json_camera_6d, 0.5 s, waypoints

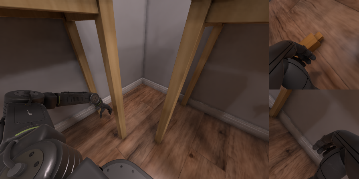R 548 175 267, 7 73 68, 46 -63 63, 66, tips 13 0 104, 17 79 106, 4 79 105, -11 79 102, -23 77 91. L -232 204 722, -14 92 37, -73 16 -67, 66, tips 13 0 104, 18 -79 105, 4 -79 105, -11 -79 102, -24 -80 90. Base. Head 33 36. Camera 697, 0 -81 -59
{"right": {"position": [0.548, 0.175, 0.267], "rotation": [-0.883, -0.273, 0.382, 0.464, -0.626, 0.627], "gripper": 0.066, "thumb": [0.013, 0.000, 0.104], "index": [0.017, 0.079, 0.106], "middle": [0.004, 0.079, 0.105], "ring": [-0.011, 0.079, 0.102], "little": [-0.023, 0.077, 0.091]}, "left": {"position": [-0.232, 0.204, 0.722], "rotation": [0.673, 0.359, -0.646, -0.726, 0.157, -0.669], "gripper": 0.066, "thumb": [0.013, 0.000, 0.104], "index": [0.018, -0.079, 0.105], "middle": [0.004, -0.079, 0.105], "ring": [-0.011, -0.079, 0.102], "little": [-0.024, -0.080, 0.090]}, "base": [0.000, 0.000, 0.000], "head": [0.576, 0.627]}

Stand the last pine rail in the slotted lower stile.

{"right": {"position": [0.548, 0.175, 0.267], "rotation": [-0.883, -0.274, 0.381, 0.464, -0.626, 0.627], "gripper": 0.067, "thumb": [0.013, -0.001, 0.105], "index": [0.017, 0.079, 0.106], "middle": [0.004, 0.079, 0.105], "ring": [-0.011, 0.080, 0.102], "little": [-0.024, 0.080, 0.090]}, "left": {"position": [-0.157, 0.182, 0.827], "rotation": [0.673, 0.360, -0.646, -0.737, 0.395, -0.548], "gripper": 0.066, "thumb": [0.013, -0.001, 0.104], "index": [0.018, -0.077, 0.105], "middle": [0.004, -0.077, 0.105], "ring": [-0.011, -0.078, 0.102], "little": [-0.023, -0.079, 0.090]}, "base": [0.000, 0.000, 0.000], "head": [0.574, 0.628]}
